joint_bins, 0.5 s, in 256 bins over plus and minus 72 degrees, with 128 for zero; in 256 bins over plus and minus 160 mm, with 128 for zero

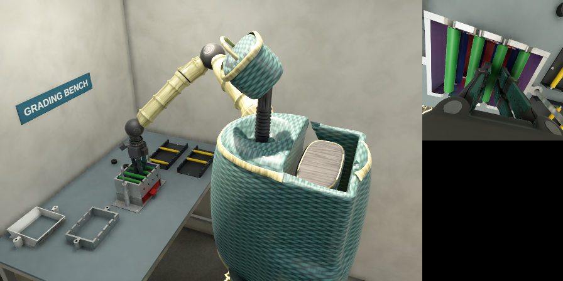R joints 122 36 35 107 109 51 48, 721 -236 124, 0 0 -100, 5 -100 0, 17. Torso joints 700. Base. Camera -201 869 1084, 38 -78 -50, -90 -43 -1

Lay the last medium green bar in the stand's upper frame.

128 128 128 128 128 128 128 73 128 128 128 128
